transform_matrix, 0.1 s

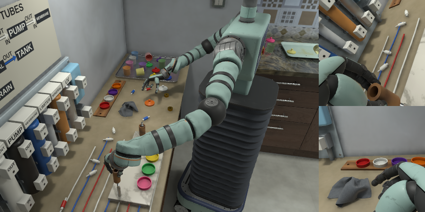R 433 112 951, -8 78 -62, 100 10 0, 47, tips 13 -2 104, 13 80 105, 5 37 62. L 244 724 1015, 0 -2 -100, -97 26 -1, 19, tips 12 -24 104, 20 -56 105, 6 -55 105. Base. Camera -149 1184 1727, 35 -73 -59, -90 -44 0
right matrix: -0.059 0.995 -0.076 0.433 0.613 0.096 0.784 0.112 0.788 0.000 -0.616 0.951; gripper: 0.047; thumb: 0.013 -0.002 0.104; index: 0.013 0.080 0.105; middle: 0.005 0.037 0.062
left matrix: -0.256 -0.967 0.003 0.244 -0.966 0.256 -0.016 0.724 0.015 -0.007 -1.000 1.015; gripper: 0.019; thumb: 0.012 -0.024 0.104; index: 0.020 -0.056 0.105; middle: 0.006 -0.055 0.105
base: 0.000 0.000 0.000

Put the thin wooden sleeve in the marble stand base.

right matrix: -0.060 0.995 -0.075 0.433 0.613 0.096 0.784 0.112 0.788 0.001 -0.616 0.951; gripper: 0.048; thumb: 0.013 -0.001 0.105; index: 0.012 0.081 0.105
left matrix: -0.257 -0.966 0.002 0.243 -0.966 0.256 -0.044 0.727 0.041 -0.013 -0.999 1.011; gripper: 0.004; thumb: 0.013 -0.031 0.102; index: 0.019 -0.051 0.104; middle: 0.006 -0.052 0.104
